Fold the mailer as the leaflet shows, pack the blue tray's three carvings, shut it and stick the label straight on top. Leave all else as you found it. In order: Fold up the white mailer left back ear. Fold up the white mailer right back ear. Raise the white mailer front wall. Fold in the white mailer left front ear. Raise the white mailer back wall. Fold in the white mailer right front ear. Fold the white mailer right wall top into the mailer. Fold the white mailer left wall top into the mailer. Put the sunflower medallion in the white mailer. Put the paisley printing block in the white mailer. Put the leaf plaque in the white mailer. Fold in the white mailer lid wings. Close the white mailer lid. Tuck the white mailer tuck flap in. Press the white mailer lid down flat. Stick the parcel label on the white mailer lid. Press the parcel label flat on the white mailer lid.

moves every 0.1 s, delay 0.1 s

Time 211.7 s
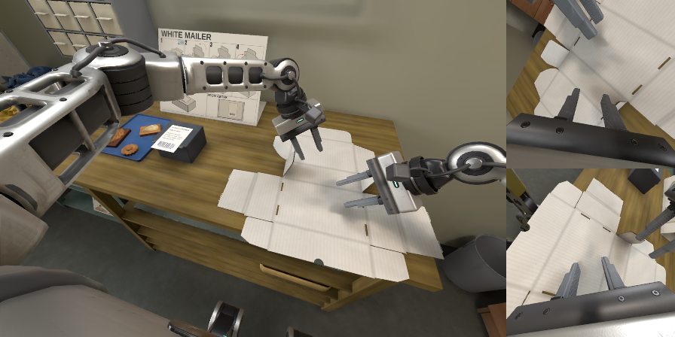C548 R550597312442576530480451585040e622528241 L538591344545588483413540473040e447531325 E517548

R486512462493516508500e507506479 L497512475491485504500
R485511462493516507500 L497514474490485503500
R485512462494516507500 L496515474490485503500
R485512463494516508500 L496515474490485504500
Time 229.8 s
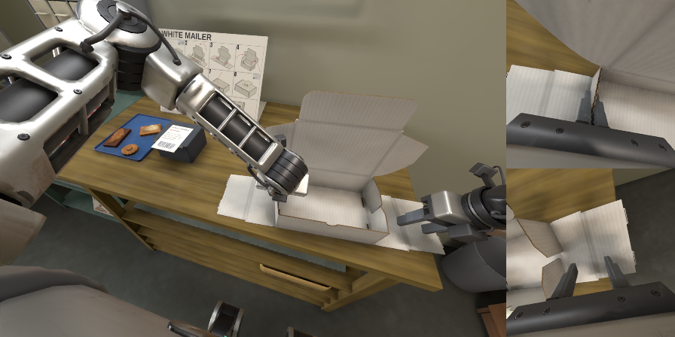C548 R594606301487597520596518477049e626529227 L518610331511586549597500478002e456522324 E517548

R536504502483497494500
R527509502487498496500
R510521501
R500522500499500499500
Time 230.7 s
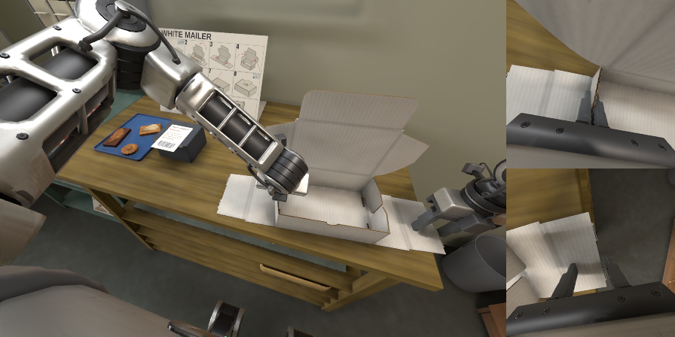C548 R604613301492600502597508477049e624529236 L518610332511586549597500478002e455521324 E517548

R499500507500497500500
R496500509
R492501506
R492499503
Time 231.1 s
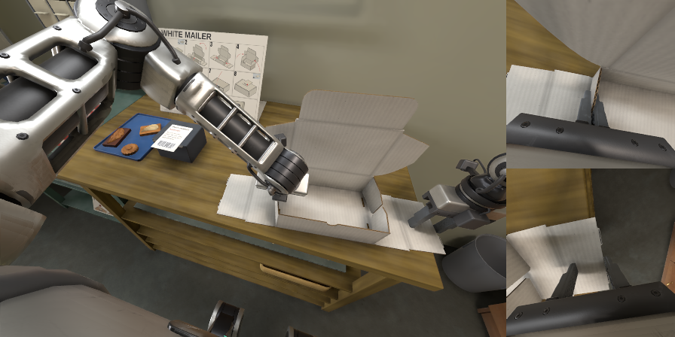C548 R603613304493600502598507480050e623529239 L518610332511586549597500478002e455521324 E517548

R493495502500499501500
R492489503
R491482503
R488477504500500503500
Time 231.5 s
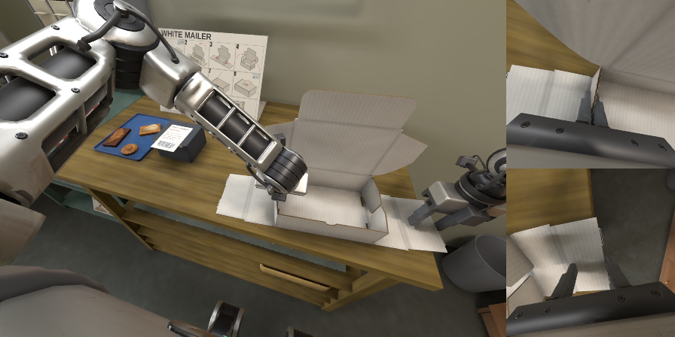C548 R602609304494600501598506480051e623527239 L518610332511586549598500478002e455521324 E517548

R484475504501500504500
R483481504501500504500
R487489503501499504500
R499505501501499508500
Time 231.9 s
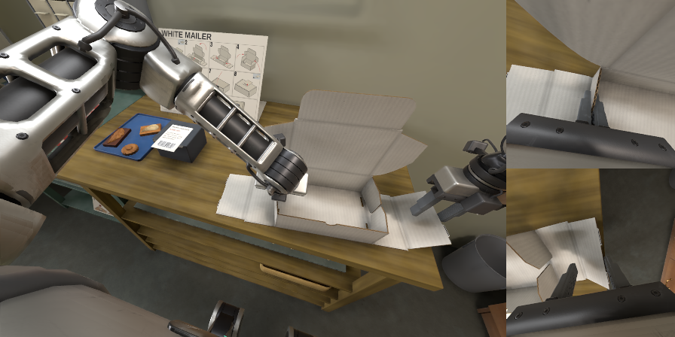C547 R597600305491600502598509480050e623525238 L518610332511586549598500478002e455521324 E517548

R516524498502500515500
R520531497503500519500
R510523499504500520500
R499509500504500519500
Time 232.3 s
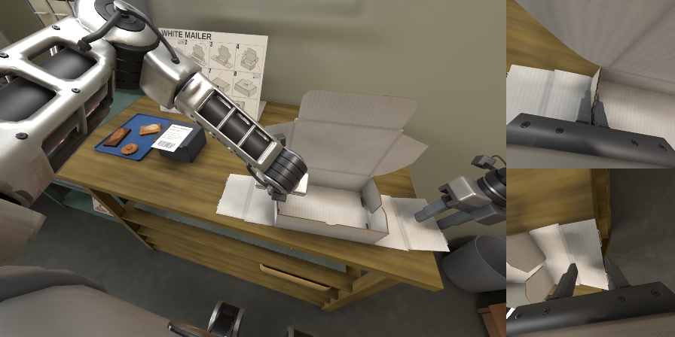C548 R603609304467594506592534481049e625532233 L518610331511586549597500478002e455521324 E517548

R492497500504500518500
R488487501504500518500
R483478503504500519500e501500495
R482479503502500516500
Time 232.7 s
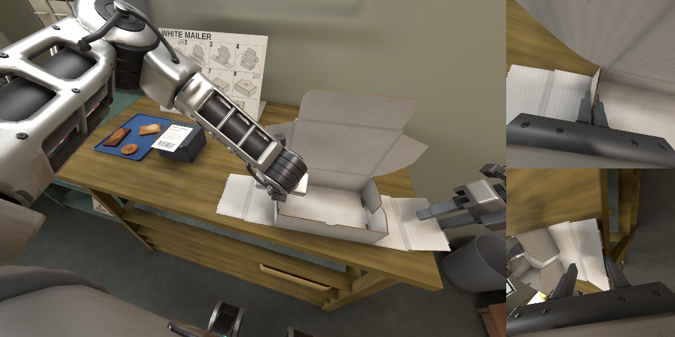C548 R599604304442581512579559484050e625534230 L518610332511586549597500477002e455521324 E517548

R489490503
hold
hold
hold
R495508501500499500462
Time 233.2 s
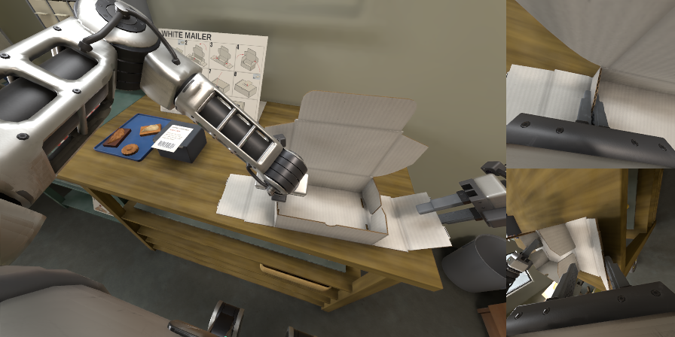C548 R596602305437577513575564485050e625534230 L518610332511586549597500477002e455522324 E517548

R490515502
R486521503
R484520503
R486498503
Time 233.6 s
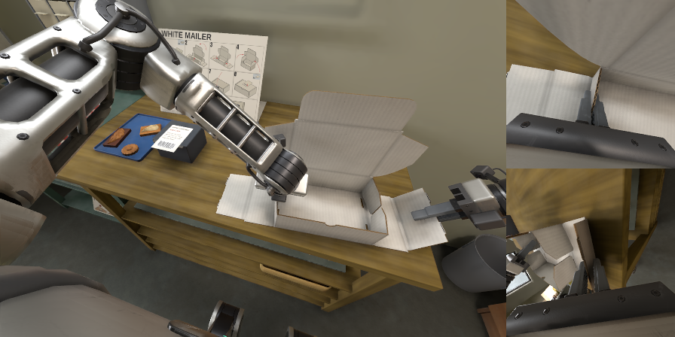C548 R593608305437577513575564485012e624537233 L518610332511586549597500478002e455522324 E517548

R487473502499500500500
R482464504498500493500
R474465506497499486500
R467471508497499484497
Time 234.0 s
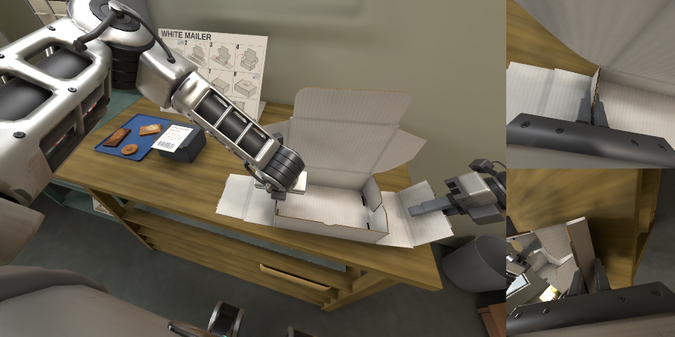C548 R589598306446583511581556483014e625530232 L517609332512588546598497480003e453521324 E517548

R466480508497499483500
R467488508497500482500e490477529
R473494507498500486500
R487499504
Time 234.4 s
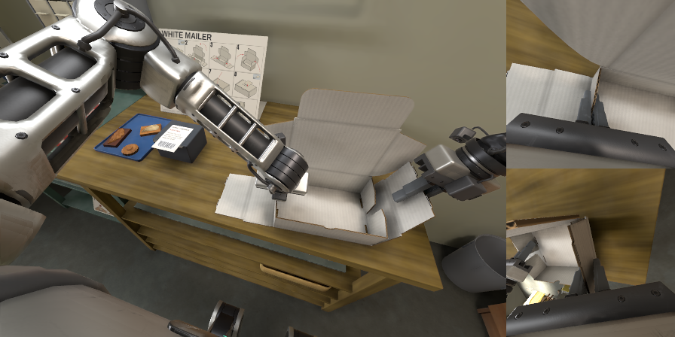C548 R574590309469595506593532481012e621522243 L518610332510587548598500479002e455521324 E517548

hold
hold
hold
R500501501500500500500 L500501501500500500500
